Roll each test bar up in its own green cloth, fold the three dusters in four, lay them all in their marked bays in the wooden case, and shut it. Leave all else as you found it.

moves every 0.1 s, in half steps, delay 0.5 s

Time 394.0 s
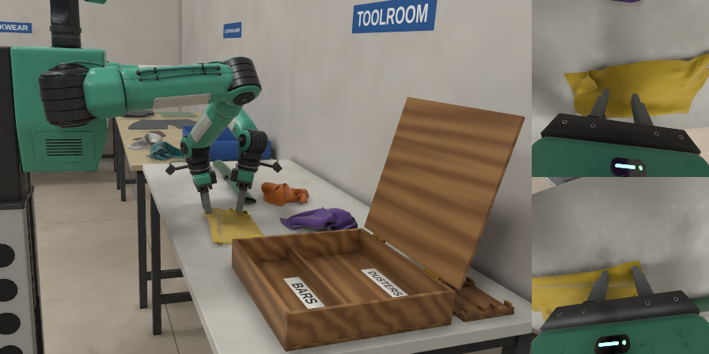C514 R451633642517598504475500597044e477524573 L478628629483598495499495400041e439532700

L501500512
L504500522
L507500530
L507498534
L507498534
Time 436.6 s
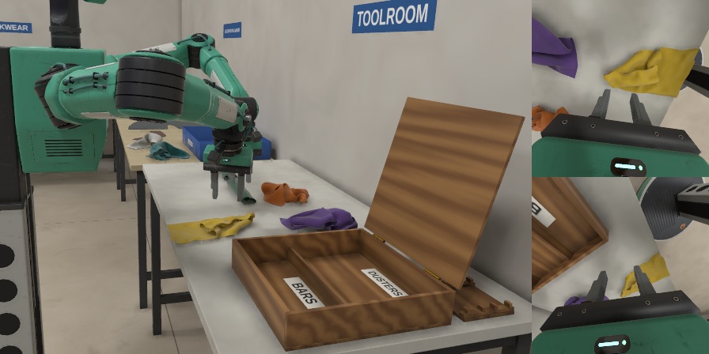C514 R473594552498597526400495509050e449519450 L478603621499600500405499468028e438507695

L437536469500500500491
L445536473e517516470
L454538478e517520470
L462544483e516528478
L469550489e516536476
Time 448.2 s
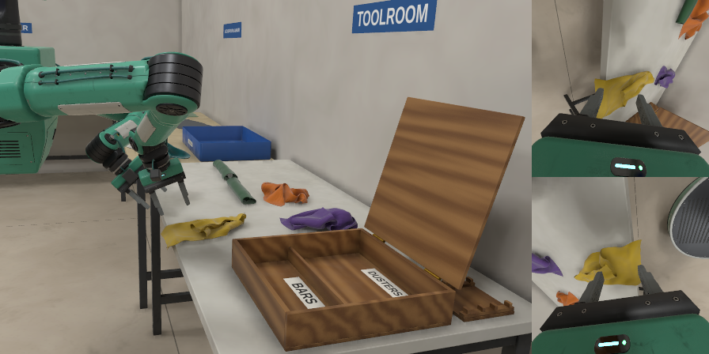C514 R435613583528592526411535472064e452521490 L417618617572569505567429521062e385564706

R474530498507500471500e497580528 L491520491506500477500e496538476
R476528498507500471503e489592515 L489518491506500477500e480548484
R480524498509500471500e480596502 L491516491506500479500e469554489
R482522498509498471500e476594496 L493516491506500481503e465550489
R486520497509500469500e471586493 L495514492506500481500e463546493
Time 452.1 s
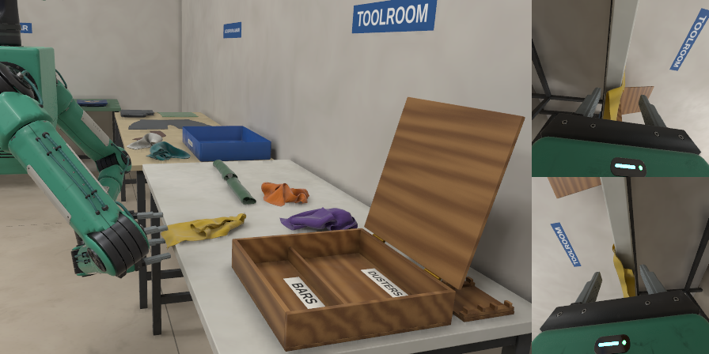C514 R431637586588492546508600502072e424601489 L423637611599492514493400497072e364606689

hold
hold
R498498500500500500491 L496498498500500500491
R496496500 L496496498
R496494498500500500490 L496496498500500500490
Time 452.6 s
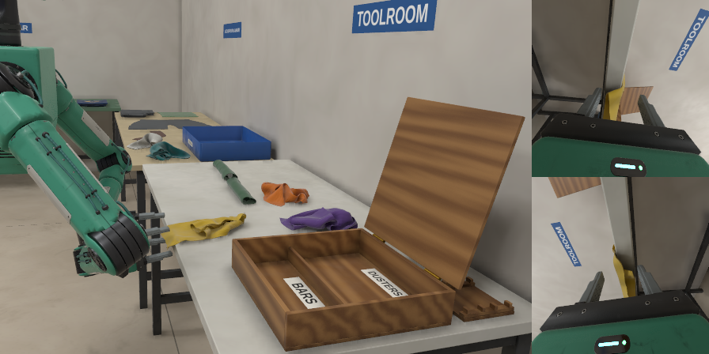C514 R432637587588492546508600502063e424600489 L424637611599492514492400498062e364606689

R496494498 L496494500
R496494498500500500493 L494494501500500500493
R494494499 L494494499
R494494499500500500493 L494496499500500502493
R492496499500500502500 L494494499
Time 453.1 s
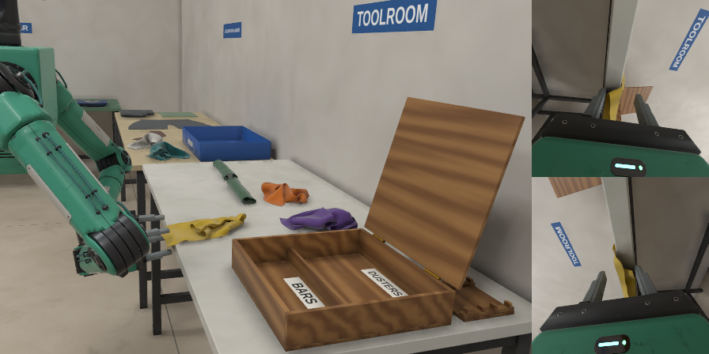C514 R431637587588492546508600502045e424600489 L424636611599492514492400498045e364606689

R492494499498500504492 L494494499498500504492
R494494499499500506500 L494494499499500506500
R496496498499500506500 L494496499499500506500
R500498500499500508500 L500496500497500506500
R506498501497500508500 L506498501497500508500
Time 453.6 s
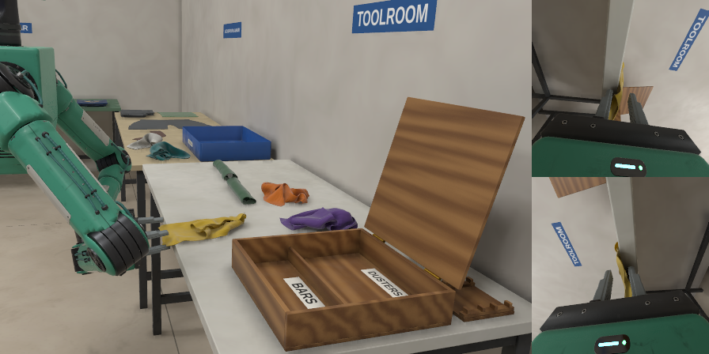C514 R430635586588492546508600502030e424600488 L423635611599493514493400498030e364606690

R508498503497500508500 L508498503497500508500
R508498503499500508500 L508498503499500508500
R504498502
hold
hold
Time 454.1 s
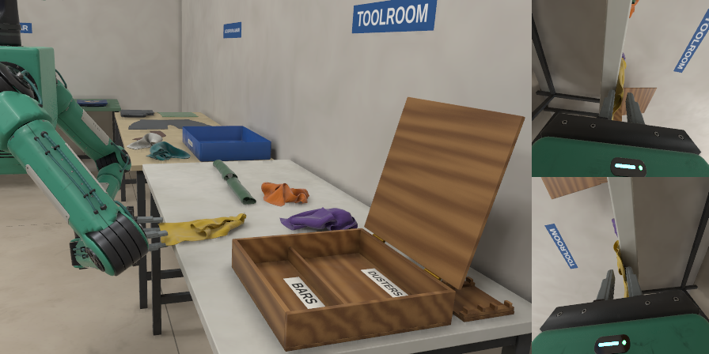C514 R430635586589499546501600501022e424600487 L422635610599499514499400500022e363605691

R498498500498500500495 L498500500498500500495
R500500500 L500500500
hold
hold
R498498498500500500494 L498500500502500500493
R498500500
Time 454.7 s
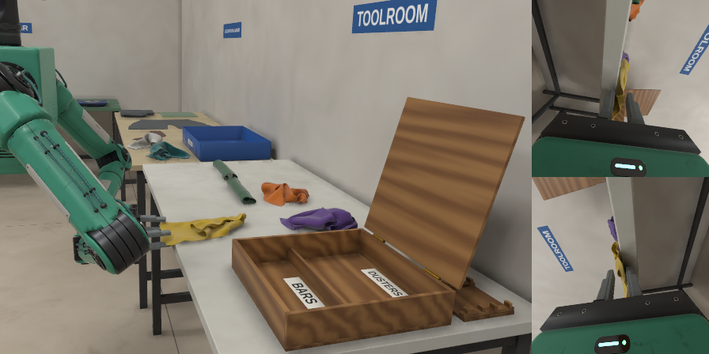C514 R431635587589503546497600500022e425598486 L424635611599503514503400501022e363604692

R498502500500500500497 L500500500500500500495
L500500500
hold
R498500500500500500495 L498500500500500500495
L498500500500500500495
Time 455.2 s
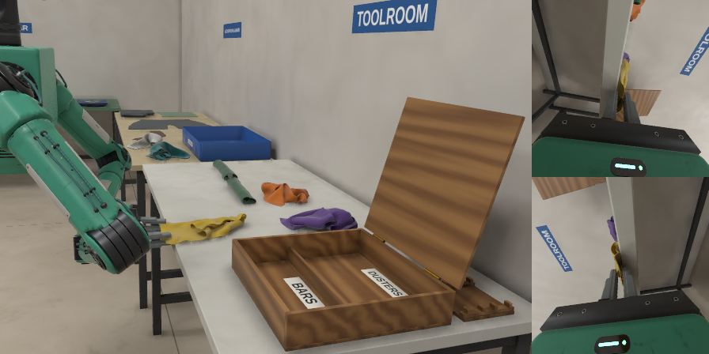C514 R432635587589504546496600499011e425598486 L424635611599504514504400501012e363604692

hold
hold
hold
hold
hold
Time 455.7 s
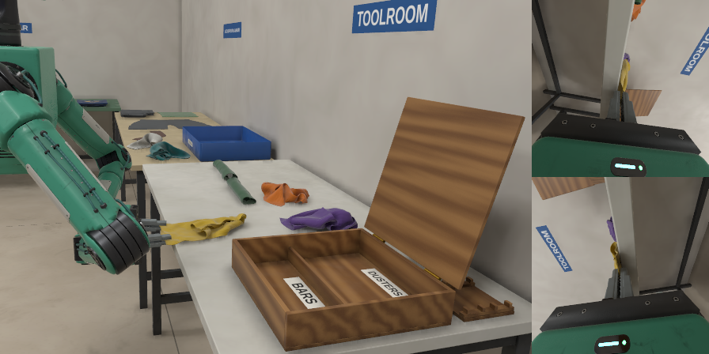C514 R432635587589504546496600499003e425598486 L424635611599504514504400501004e363604692

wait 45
R498488500499500506500e510488499 L500488498497500506500
R500476500495500514500 L500474498495500514500
R502466502494500521500 L502466500494500521500
R502460502492500525500 L502462500492500525500e512478519
R504454502492500527500 L502456500492500527500e516476519
R504454502492500527500 L502454500492502527500e516476517
R506452503492500527500 L502452500490502527500e515476515
R508448503490500527500 L506448503490500527500e521474512
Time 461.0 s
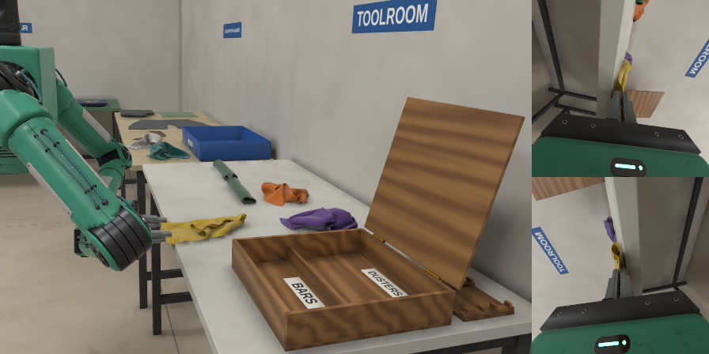C514 R432632587588511546489599496003e426596485 L425632611598511514511401503004e364603693

R512444503491500529500 L512446505491498529500e525472510
R516442505491500531500 L516442505491500529500e529468505
R519440506491500531500 L518438504491500529500e535462507
R519438506491500531500 L521438506491500531500
R521436506491500531500 L521438506491500531500
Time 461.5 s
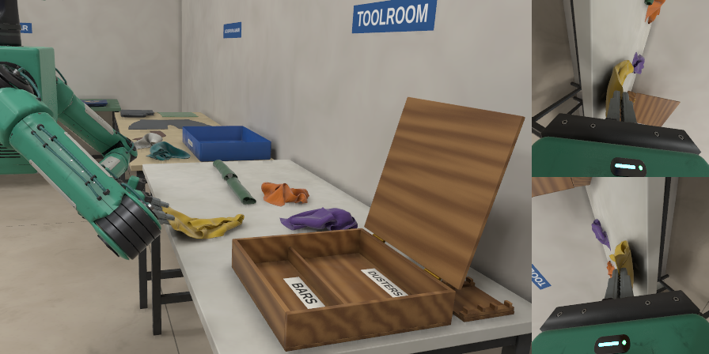C514 R434620587582536544465593489003e431589482 L426620611592537511535407511003e367597697

R523436506491502531500 L520438504491500531500
R525436506491500531500e529436507 L523436506491500529500
R527434506491500531500 L527434506491500529500
R529432507491500531500 L529432507491500529500
R529432509491500529500 L531432509491500529500e540450494
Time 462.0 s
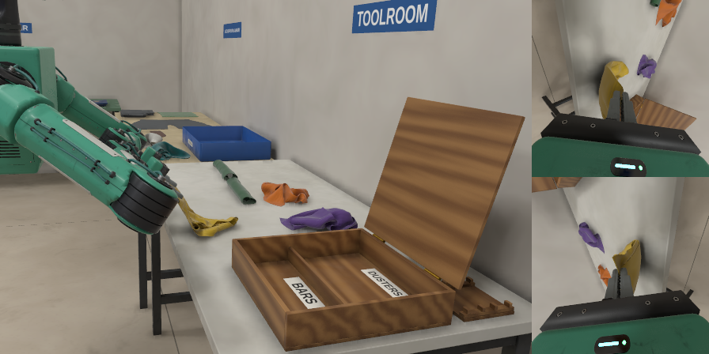C514 R439605589568561540441578481003e439576483 L432605613579561507559422519003e375588699

R533432509491500529500 L535432509491502529500e541428504
R535432509491500529500 L535434509491500529500e539406511
R537436511492500527500 L535436509492500527500e531400515
R537442511492500525500 L537440511492500525500e525406510
R541446510492500525500 L541446512492500525500e522434498
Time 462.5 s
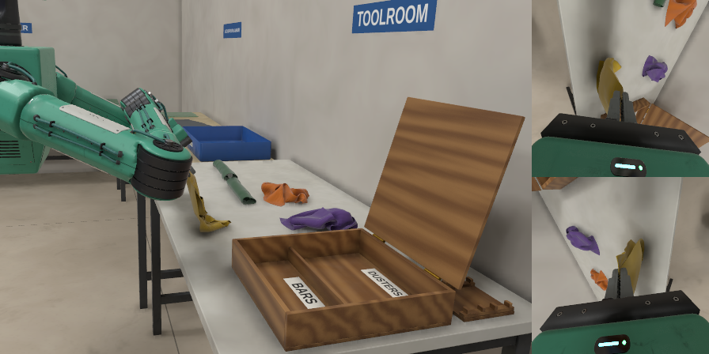C514 R447587591548581534422557475003e447560485 L440587615559581501578443525003e385578698

R545448512494500523500 L545450512492500523500e523452486
R551452513494500523500 L551452511492500523500e523444486
R554454515494500523500 L555452513492500521500e523440484
R551458513494500521500 L553456513494500519500e524458476
R547460512493500517500 L547462514494502519500e522456476
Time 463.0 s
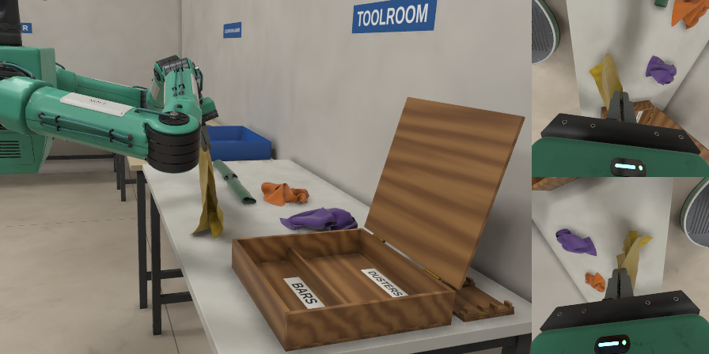C514 R458571594526593526410534471003e451548490 L450570618537593494590466529003e395555700

R539468511495500512500 L539468511495502514500e517450482
R529476507497500510500e504472528 L529474509497500510500e515466483
R514484505499500506500e501474514 L514484503e511486489
L502494500
hold
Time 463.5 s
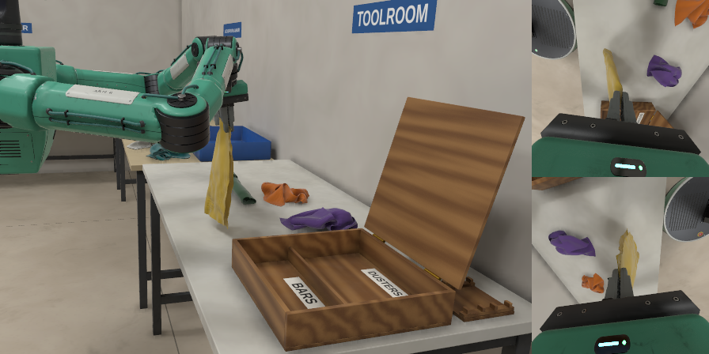C514 R472559597506598521405512470003e454540500 L465559621517598487595488530003e401541696

R498498498
hold
hold
hold
hold
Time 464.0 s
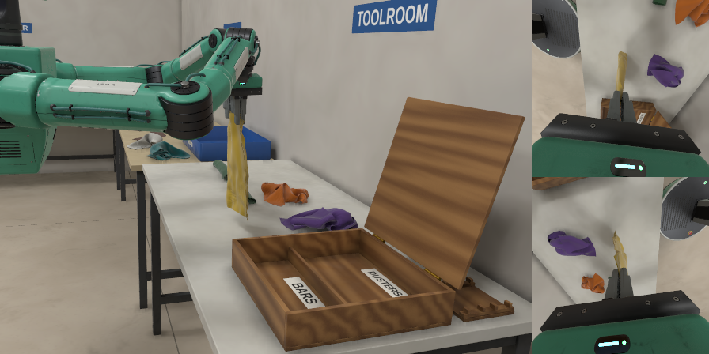C514 R478555599500598519405505470003e455534505 L470555623510598485595495530003e403533693

hold
hold
hold
hold
hold
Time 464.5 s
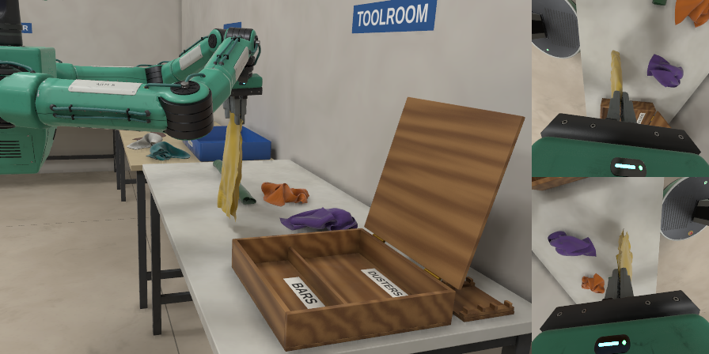C514 R478555599500598519405506470003e455534505 L471555623510598485595494530003e403533693

hold
hold
hold
hold
hold
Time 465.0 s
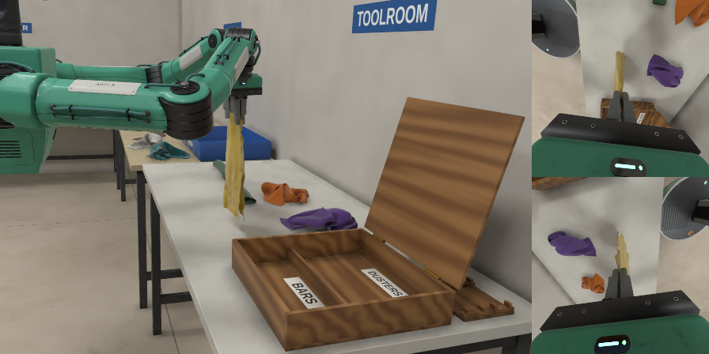C514 R478555599500598519405506470003e455534505 L470555623510598485595494530003e403533693

hold
hold
hold
hold
hold
